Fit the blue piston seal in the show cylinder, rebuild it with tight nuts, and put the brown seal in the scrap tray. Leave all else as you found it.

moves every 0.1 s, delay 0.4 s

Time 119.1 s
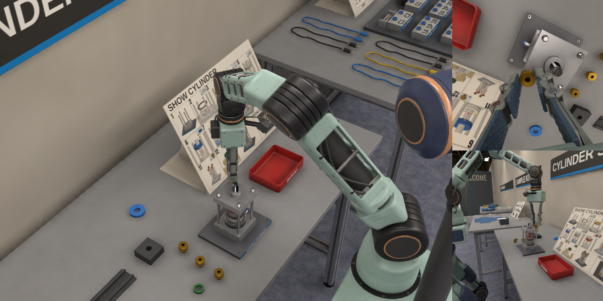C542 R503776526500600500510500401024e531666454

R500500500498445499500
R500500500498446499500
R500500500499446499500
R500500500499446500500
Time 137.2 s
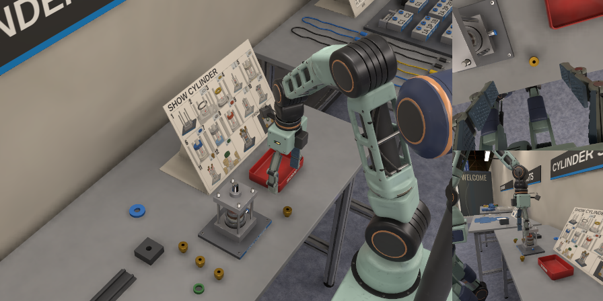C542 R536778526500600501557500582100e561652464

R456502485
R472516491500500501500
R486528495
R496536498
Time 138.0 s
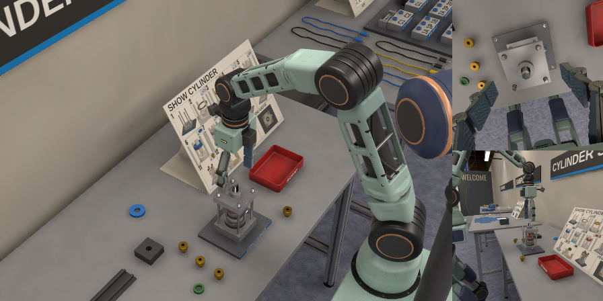C542 R505771515501600500557500582100e552654460

R500503500
hold
hold
hold
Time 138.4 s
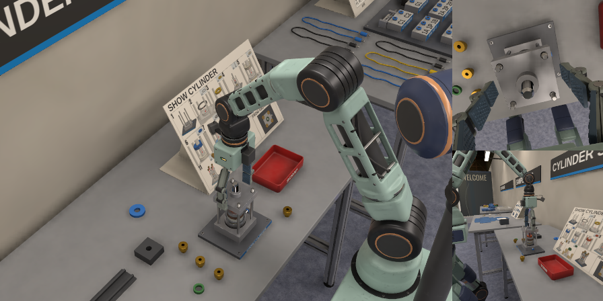C542 R505785515500600500557500582095e546658464

R500500500
hold
hold
R500491500
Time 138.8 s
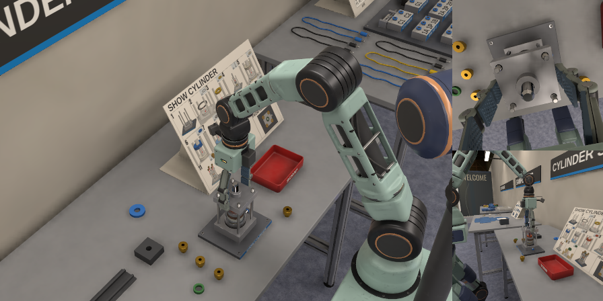C542 R505785515500600500557500582083e546658464

R500481500
R500472500
R500468500
R500467500
R498468501
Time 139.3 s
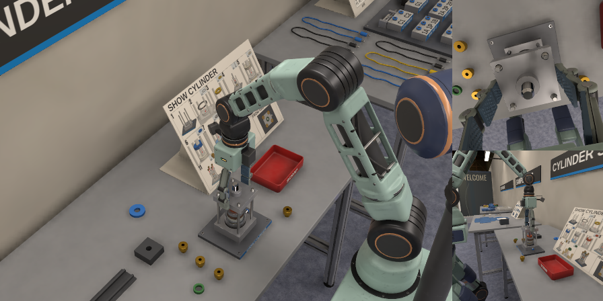C542 R505783515500600500557500582083e546658463

R489474503
R478481505
R464495508
R454508510
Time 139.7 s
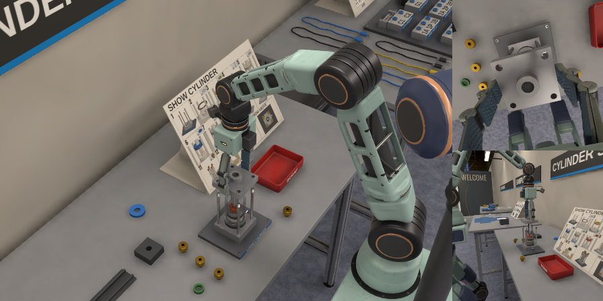C542 R505768515499600500557500582083e554653459

R453521511e458525511
R456529510
R463539508
R470546507501500501500
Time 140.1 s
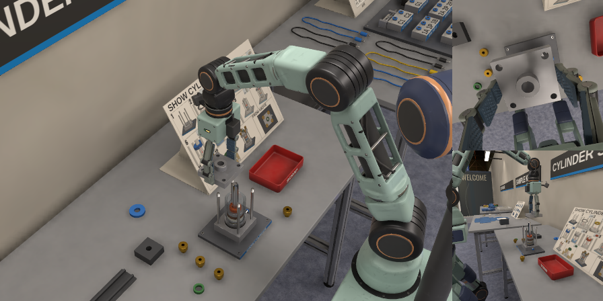C542 R493764518500600500557500582083e549656461

R476549506
R478549505
R479549505
R480550505
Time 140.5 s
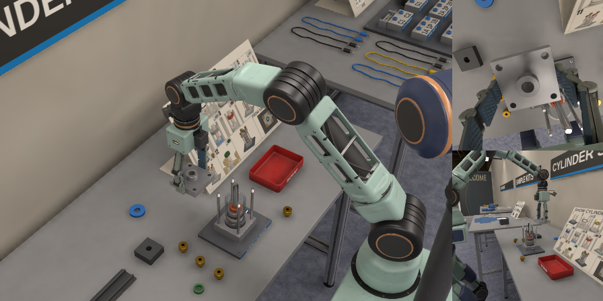C542 R474781523501600500557500582083e528671468

R486543504
R492536502
R496524501
R499516500
